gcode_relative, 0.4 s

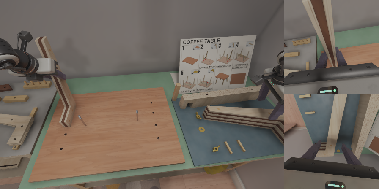R 461 -524 141, -3 -34 -94, 100 -9 0, 86. L 585 372 200, 58 6 -82, 10 -99 0, 30. Base. Head 0 50. Camera 147 0 595, 65 0 -76, 0 -100 0

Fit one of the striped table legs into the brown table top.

T1 G91 G1 X-0.4 Y-1.2 Z-18.4 A0.0 B0.0 C-0.5 S77.7
T2 G91 G1 X-0.1 Y0.2 Z-1.0 A0.1 B-0.1 C0.0 S61.8
